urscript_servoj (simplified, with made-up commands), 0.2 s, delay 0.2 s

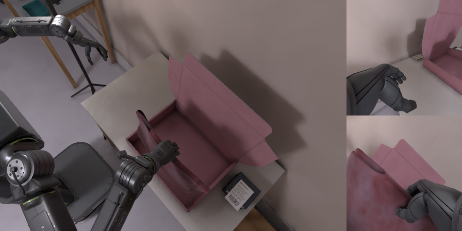R joints 113 111 -93 129 78 -61 21, 403 -432 362, 26 0 -97, 97 0 26, 20, tips 13 23 104, 18 56 105, 2 55 105, -11 55 102, -23 57 91. L joints 55 55 -57 111 81 -53 46, 500 110 238, -24 -57 -78, -96 27 10, 50, tips 13 -8 105, 18 -71 105, 3 -71 105, -10 -72 102, -22 -71 93. Torso joints 742. Base. Camera 246 -564 1140, 32 25 -92, 71 -70 6
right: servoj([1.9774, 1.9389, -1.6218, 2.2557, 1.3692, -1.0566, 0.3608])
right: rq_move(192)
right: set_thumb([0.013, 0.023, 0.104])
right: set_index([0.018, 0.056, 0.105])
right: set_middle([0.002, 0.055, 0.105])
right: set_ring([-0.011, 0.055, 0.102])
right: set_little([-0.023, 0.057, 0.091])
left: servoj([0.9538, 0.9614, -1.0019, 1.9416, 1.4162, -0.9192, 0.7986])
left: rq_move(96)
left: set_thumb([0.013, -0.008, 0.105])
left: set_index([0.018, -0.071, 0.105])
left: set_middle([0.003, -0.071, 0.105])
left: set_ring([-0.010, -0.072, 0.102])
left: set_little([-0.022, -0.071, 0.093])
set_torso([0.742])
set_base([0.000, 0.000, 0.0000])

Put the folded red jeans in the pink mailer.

right: servoj([1.9787, 1.9374, -1.6161, 2.2560, 1.3723, -1.0625, 0.3596])
right: rq_move(239)
right: set_thumb([0.012, 0.060, 0.085])
right: set_index([0.017, 0.040, 0.099])
right: set_middle([0.004, 0.042, 0.099])
right: set_ring([-0.010, 0.052, 0.102])
right: set_little([-0.023, 0.055, 0.091])
left: servoj([0.9636, 0.9268, -1.0283, 1.9338, 1.3643, -0.8832, 0.4846])
left: rq_move(114)
left: set_thumb([0.013, -0.014, 0.105])
left: set_index([0.018, -0.068, 0.105])
left: set_middle([0.003, -0.069, 0.105])
left: set_little([-0.023, -0.073, 0.092])
